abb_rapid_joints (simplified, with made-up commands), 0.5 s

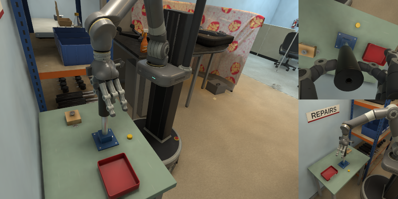R joints -15 23 5 98 -18 69 -89, 575 194 237, 0 5 -100, 0 100 5, 42, tips 0 -36 160, 30 98 175, 0 30 159, -30 103 173. Torso joints 694. Camera 905 732 639, -64 -56 -53, -71 69 12
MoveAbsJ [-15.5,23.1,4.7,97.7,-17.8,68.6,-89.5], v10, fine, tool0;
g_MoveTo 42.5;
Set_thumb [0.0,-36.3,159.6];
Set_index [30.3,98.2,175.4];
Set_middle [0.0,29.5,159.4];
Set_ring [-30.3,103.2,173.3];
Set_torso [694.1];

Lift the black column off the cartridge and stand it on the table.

MoveAbsJ [-15.6,22.9,4.7,97.1,-18.2,69.7,-89.6], v20, fine, tool0;
g_MoveTo 27.6;
Set_thumb [0.0,-18.9,151.0];
Set_index [30.3,98.1,175.5];
Set_middle [0.0,3.0,147.0];
Set_ring [-30.3,108.3,169.6];
